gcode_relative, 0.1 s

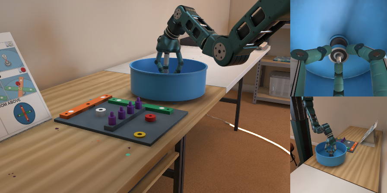R 569 -273 77, -1 0 -100, -98 21 1, 33, tips 0 -24 152, 22 13 152, -22 12 152. Base. Camera 50 788 370, 48 -82 -31, -86 -51 1

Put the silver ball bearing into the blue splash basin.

G91 G1 X0.0 Y-0.1 Z-8.8 A0.0 B0.0 C0.0 S18.0
M100 (index) 0.0 0.0 0.9
